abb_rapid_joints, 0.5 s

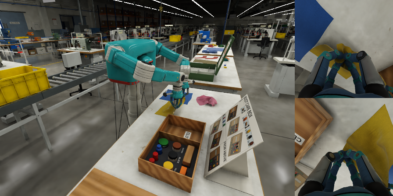R joints 75 44 -86 101 80 -73 -17, 430 -151 108, 1 1 -100, -2 100 1, 0, tips 0 -5 124, 4 0 121, 0 8 125, -7 0 123. L joints 65 21 -68 89 -113 92 77, 424 36 108, 0 0 -100, 100 2 0, 3, tips 0 7 119, 8 0 119, 0 -10 120, -9 0 120. Torso joints 535. Base. Camera 676 -1057 616, -41 80 -43, 89 46 -1
T_ROB_R: MoveAbsJ [74.7,43.7,-85.6,101.4,80.3,-73.1,-17.1], vmax, fine, tool0;
T_ROB_R: g_MoveTo 0.0;
T_ROB_R: Set_thumb [0.0,-5.2,124.1];
T_ROB_R: Set_index [4.3,0.0,120.6];
T_ROB_R: Set_middle [0.0,7.9,125.3];
T_ROB_R: Set_ring [-7.0,0.0,123.3];
T_ROB_L: MoveAbsJ [65.4,21.1,-67.6,88.6,-112.7,91.5,77.2], vmax, fine, tool0;
T_ROB_L: g_MoveTo 2.8;
T_ROB_L: Set_thumb [0.0,6.6,119.1];
T_ROB_L: Set_index [8.3,0.0,119.4];
T_ROB_L: Set_middle [0.0,-9.6,119.8];
T_ROB_L: Set_ring [-9.4,0.0,119.6];
Set_torso [535.2];
Set_base [0.0,0.0,0.0];

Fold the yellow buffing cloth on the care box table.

T_ROB_R: MoveAbsJ [80.9,47.3,-82.2,105.9,87.3,-78.1,-16.3], vmax, fine, tool0;
T_ROB_R: Set_thumb [0.0,19.0,105.8];
T_ROB_R: Set_index [-21.4,0.0,99.7];
T_ROB_R: Set_middle [0.0,-26.1,95.4];
T_ROB_R: Set_ring [25.0,0.0,97.1];
T_ROB_L: MoveAbsJ [70.7,23.1,-63.0,93.1,-107.1,97.9,80.5], vmax, fine, tool0;
T_ROB_L: g_MoveTo 0.0;
T_ROB_L: Set_thumb [0.0,-5.8,110.8];
T_ROB_L: Set_index [-13.8,0.0,103.4];
T_ROB_L: Set_middle [0.0,13.4,103.5];
T_ROB_L: Set_ring [12.5,0.0,104.2];
